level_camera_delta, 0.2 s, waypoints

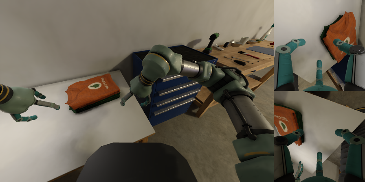R -20 337 315, -35 91 23, 13 29 -95, 96, tips 0 -56 147, 48 28 146, -48 28 147. L -411 331 259, -8 90 43, -48 -41 78, 87, tips 0 51 147, 44 -26 147, -44 -26 147. Base. Head 0 42. Camera 1324, 0 67 74, 100 0 0

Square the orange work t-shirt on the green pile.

R513499495498503500501t500500500i500500500m500500500 L476490472498500497506t500504500i503498500m496498500 B500500500
